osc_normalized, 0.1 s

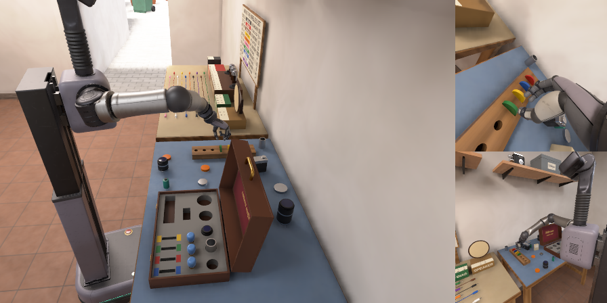R 574 -44 94, 0 0 -100, 97 -24 0, 20, tips 12 23 104, 20 56 105, 5 56 105, -8 34 55. Base. Camera 153 -1141 803, 32 77 -56, 93 -36 4

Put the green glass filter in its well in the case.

[-0.001, -0.004, -0.061, 0.000, 0.000, 0.000, 0.49, 0.000, 0.000, 0.000, 0.005, -0.006, 0.000, 0.000, 0.000, 0.000, 0.000, 0.000, 0.000, 0.000, 0.000, 0.000]
